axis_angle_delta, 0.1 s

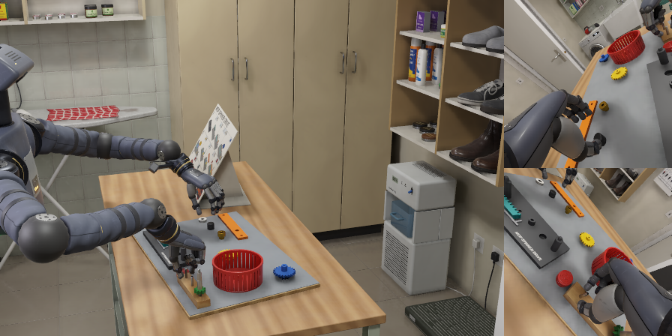R 504 -237 52, 0 0 -100, 87 50 0, 9, tips 15 29 124, 15 64 125, 6 44 74, -10 40 66, -22 39 59. L 597 92 77, 19 -18 -96, -68 68 -26, 45, tips 15 -17 124, 21 -77 126, 4 -77 125, -12 -78 122, -27 -80 109. Base. Camera 399 -1708 828, 18 93 -32, 98 -19 -1

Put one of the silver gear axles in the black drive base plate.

right position: -0.1 0.0 -0.4; gripper: 0.9; thumb: 0.0 0.0 0.0; index: -0.1 0.1 0.0; middle: 0.0 0.0 0.0; ring: 0.0 0.1 0.0; little: 0.0 -0.1 0.0
left position: 0.0 0.0 0.0; gripper: 4.5; thumb: 0.0 0.1 0.0; index: 0.0 0.0 0.0; middle: 0.0 -0.1 0.0
base: 0.0 0.0 0.0
